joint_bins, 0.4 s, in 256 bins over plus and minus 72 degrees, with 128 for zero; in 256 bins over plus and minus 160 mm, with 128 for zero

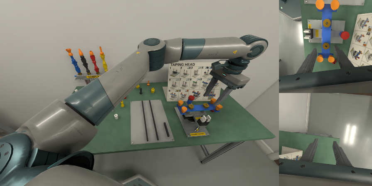R joints 91 26 -17 34 16 -112 -136, 796 -538 299, 17 -11 -98, -87 -49 -10, 52. L joints 100 -6 -89 65 -81 94 -157, 626 -153 208, 0 0 -100, 76 65 0, 60. Torso joints 697. Base. Head 26 42. Camera 133 34 579, 66 33 -67, 44 -90 0

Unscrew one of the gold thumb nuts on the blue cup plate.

130 134 99 126 159 130 134 103 128 128 128 128 128 128 128 119 128 128 128 128 128 128
